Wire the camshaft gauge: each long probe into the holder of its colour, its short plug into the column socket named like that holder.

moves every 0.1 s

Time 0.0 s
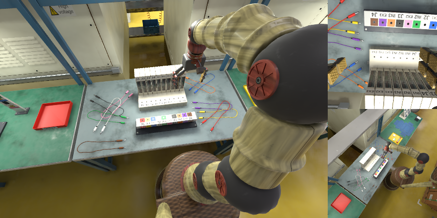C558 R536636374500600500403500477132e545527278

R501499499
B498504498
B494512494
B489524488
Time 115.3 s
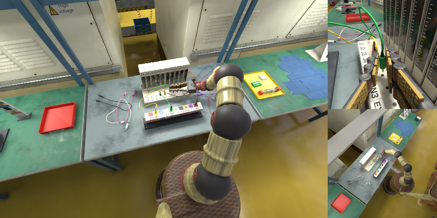C559 R518699416402521507506498600012e570600349

hold
R499498499
Re498506498
hold
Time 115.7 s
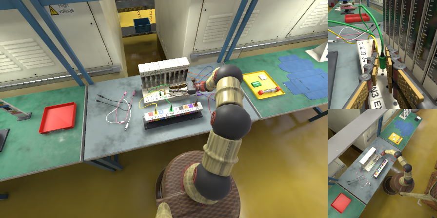C559 R518699416402520507507498600012e570601349

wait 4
R500498498
hold
hold
R499498498
hold
hold
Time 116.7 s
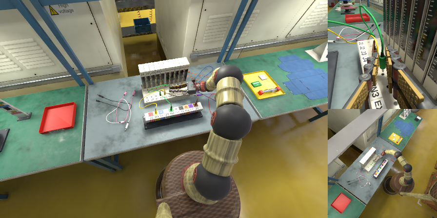C559 R518699416402520507506498600012e570601349

R497501499499500500500
R496504499
R496505499499500500500
R498504499
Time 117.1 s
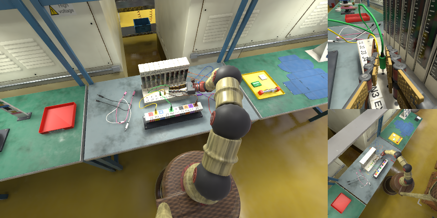C559 R517701416402520506506499600012e570603350

R499504498
R500505498
R500506499
R500506499
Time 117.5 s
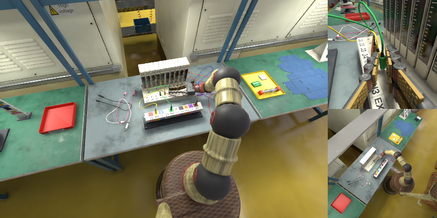C559 R517703416402520506506499600012e570605350

R499507499
R499508498
R499509498
R499510498
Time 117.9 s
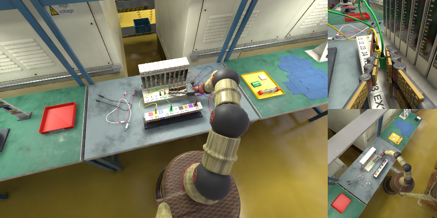C558 R517706417402519507506499600012e570608352

hold
R499506498
hold
hold
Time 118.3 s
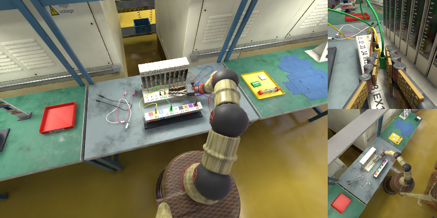C558 R517706417402519506506499600012e570609353

R499506498
R499504498
R499499498
R499497498
hold
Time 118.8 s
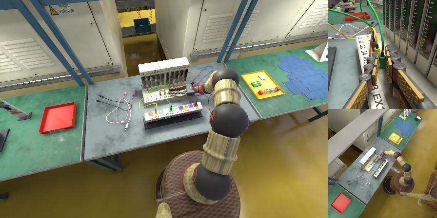C559 R517706416402520506506499600012e570607351

hold
hold
hold
R500497498500500500511
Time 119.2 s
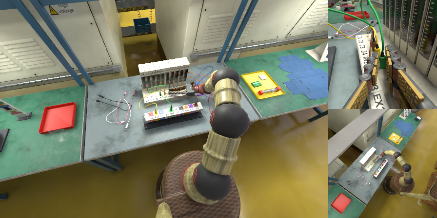C559 R517706416402521507507499600012e570607351

R500498498
hold
R501497498
R506493498
R512487498
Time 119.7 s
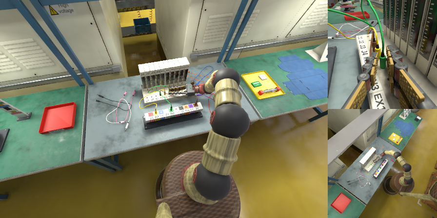C559 R518705416402520507507499600019e571606350

R514477498
R513467498500499499516
R508460497501493494500
R503459495501486488500
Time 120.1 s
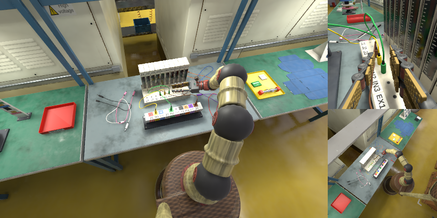C559 R523696415402521506506499600030e572597347

R492459492503480483500
R482460489505476480500
R470464486508473480500
R462470485509472482500
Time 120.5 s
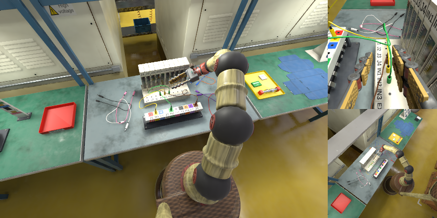C559 R519681412412544482478496597039e562581344

R455478483510472484500
R450484484512472485500
R447489484513472487500
R444493484513472489500
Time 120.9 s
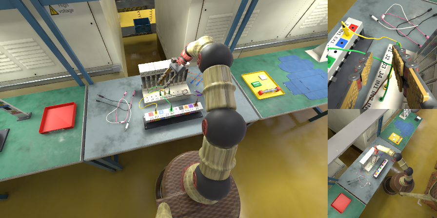C559 R499672405439568459437490577039e544573342

R442497485514471490500
R441501486514471492500
R440504487514471493500
R441506487515472495500
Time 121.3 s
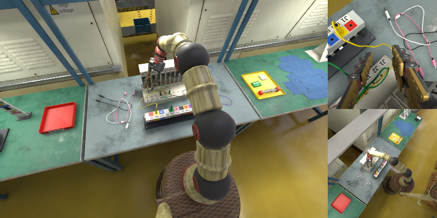C559 R475673400467583454411488543039e524572339

R441508489515472497500
R442509489515472498500
R442512490514472499500
R441513491514472501500
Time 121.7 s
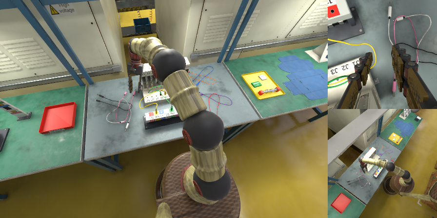C559 R454677396486591462401488507039e506574334

R442514492514471502500
R442515492515471504500
R443517493514471505500
R444517494513471506500
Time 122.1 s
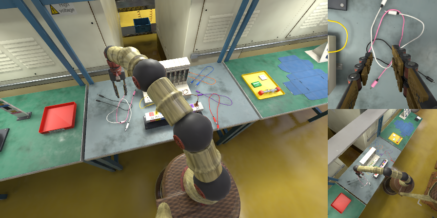C559 R430684393496597477407488465039e491580329

R445518496513470507500
R447518497512470508500
R450518498511470510500
R455517500510471511500
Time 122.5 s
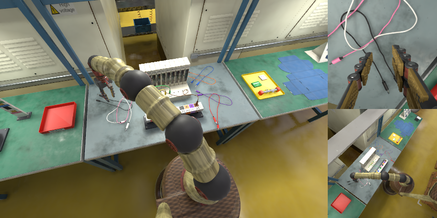C558 R405693392493599493435490424039e481588326

R463515502508473511500
R473512503506475510500
R484508504504481509500
R493504505502487507500
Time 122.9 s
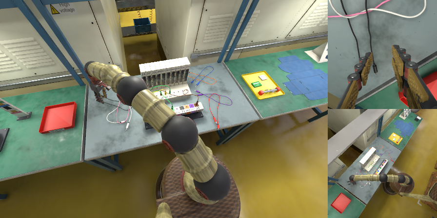C558 R393698393483599497464491407039e477594326

R500500503501494504500
R502498501500498502500
hold
hold
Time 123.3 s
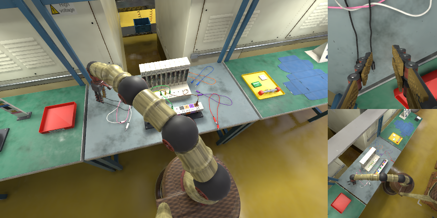C558 R392699394479598496472490404039e478594327

hold
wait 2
R503498499
R504498499
hold
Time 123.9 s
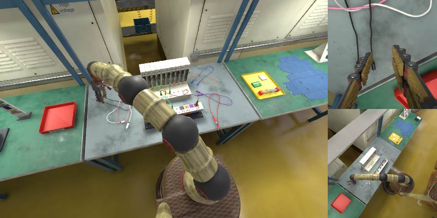C559 R392699394478598496472490404039e478594327

hold
hold
hold
B505500500
B514499500
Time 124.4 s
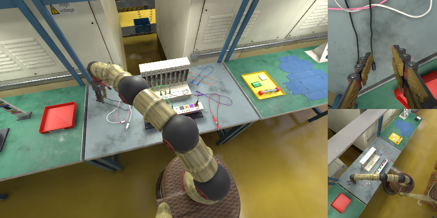C558 R392699394479598496472490404039e478594327

B522498500
B527498500
B529498500
B527498500
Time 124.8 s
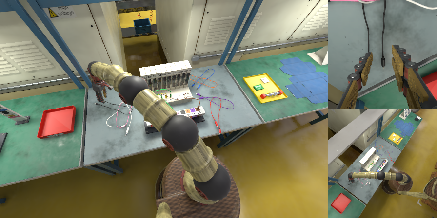C559 R392700394479598496472490404039e478595327

B521498500
B512499500
hold
hold
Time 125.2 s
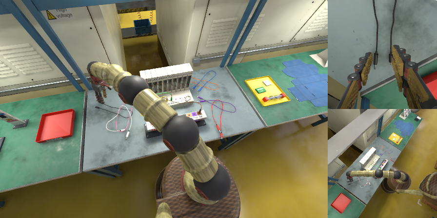C559 R393699393478598496472490404039e478593325

hold
hold
hold
hold
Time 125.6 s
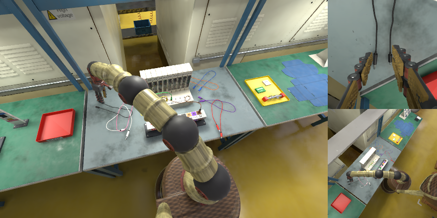C558 R392699394479598496472490404039e478594327

hold
hold
R491503496
R480510493
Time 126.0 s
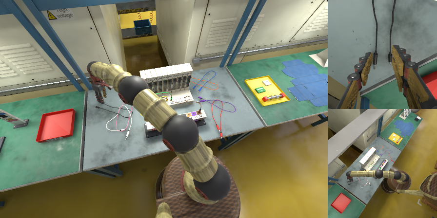C558 R391699394478598496472490404039e477595327

R470519490500499501500
R468523489
R476521492
R487516494
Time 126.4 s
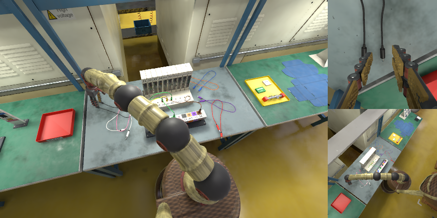C559 R379709390478598496473490404039e470607327

R497507498501501501500
hold
R501497499
hold
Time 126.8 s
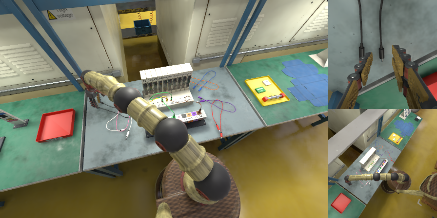C558 R378711390478597497472490404039e469609326

hold
hold
R501506500500500499483
R501515501
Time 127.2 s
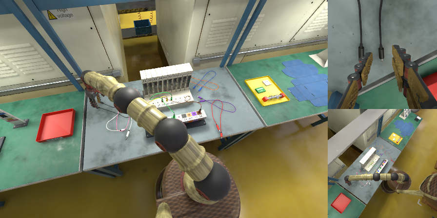C558 R378711390478597497472490404039e469610327

R500521500
R498518499
R498513498
R499510497
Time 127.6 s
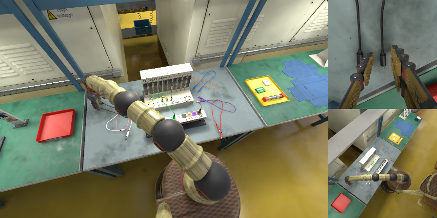C559 R377720390479598496472490404030e467618327

R500506498
R501503498
R501500499
hold
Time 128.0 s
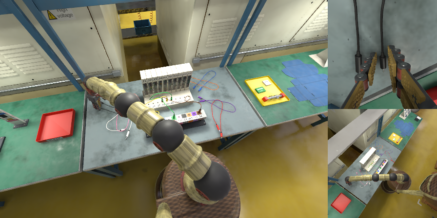C558 R376723391479598497472491404022e467619328

hold
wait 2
R502500498500500500485
hold
hold
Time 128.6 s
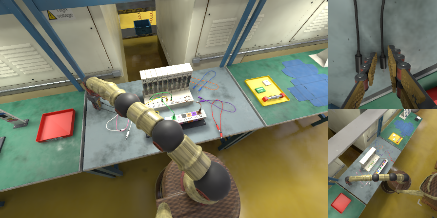C558 R376723391479598497472491404022e466620328

hold
hold
hold
hold
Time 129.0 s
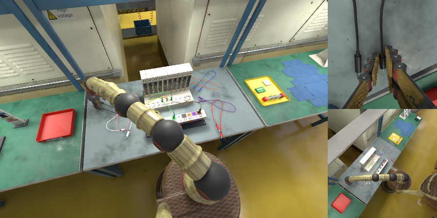C558 R376723391479598497472491404012e467620328

hold
hold
hold
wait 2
R502496499
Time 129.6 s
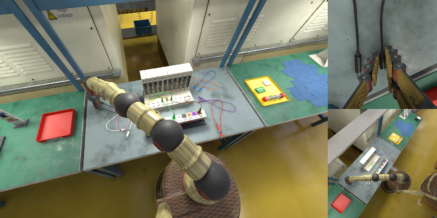C558 R376723391479598497472491404012e467620328

R502491499
R502481498
R503471498500499500500
R504461498500495500500
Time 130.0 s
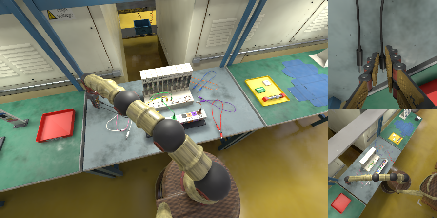C559 R376715390479598497473491404012e467615327

R505454498500490498500
R505445499500486497500
R506438499500484495500
R507433498501484494500
